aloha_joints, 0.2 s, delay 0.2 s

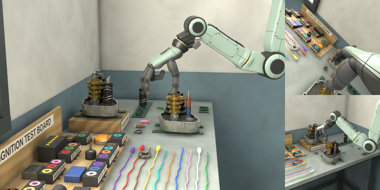R joints -19 3 119 -6 -86 6, 546 159 169, 0 -2 -100, 98 19 -1, 73, tips 20 12 149, 30 105 150, 8 103 150, -14 49 80. Torso joints 788. Base. Camera 430 1606 457, 12 -97 -21, -99 -13 0
[-0.333, 0.060, 2.076, -0.099, -1.505, 0.108, 0.63, 0.020, 0.012, 0.149, 0.030, 0.105, 0.150, 0.008, 0.103, 0.150, -0.014, 0.049, 0.080, 0.788, 0.000, 0.000, 0.000]

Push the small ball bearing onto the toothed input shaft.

[-0.431, 0.095, 1.909, -0.324, -1.438, 0.481, 0.37, 0.020, 0.027, 0.149, 0.030, 0.088, 0.150, 0.008, 0.085, 0.150, -0.014, 0.049, 0.080, 0.788, 0.000, 0.000, 0.000]
